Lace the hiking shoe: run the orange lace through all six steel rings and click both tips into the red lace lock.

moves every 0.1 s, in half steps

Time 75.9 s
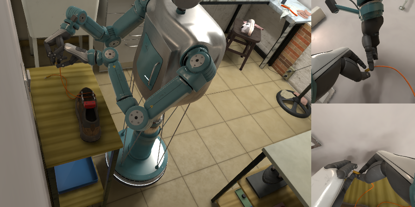C547 R433687457527555421404522482000t515537625i516554626m507544566e483703540 L436684451429567477570568481007t515469625i515438626m506456572e525689398

L516484496i500500499
R501502497499496503500 L527476492499502498500
R506508494501486508500 L538482488495508491500m500501501e507482466
R512514487504476516500 L545496488488516483500
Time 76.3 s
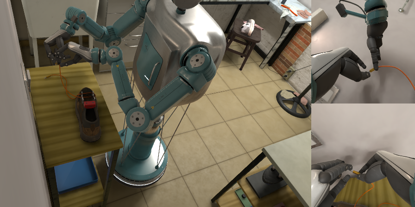C547 R434688457528555422404521480000t515537625i516554626m507544566e483703541 L439681450430567478571567480006t515468625i515438625m506456574e525688394

R514516484504472522500 L545510490484520480500
R515516484504470522500 L541520490486522478500
R516518486504468522500 L537524491485522476500
R516518486504468522500 L535524492484522474500
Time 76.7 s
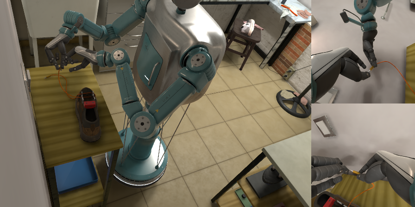C547 R438692454536563431409506458000t515537625i516554626m507544566e482702543 L450684448438576480576551460006t515468625i515438625m507457574e529683385

R515518484504470522500 L534526494483522476500
R515516484504470522500 L534526494483522476500
R517516483504468522500 L533526492485522476500
R518518485504468522500 L533528492485522476500
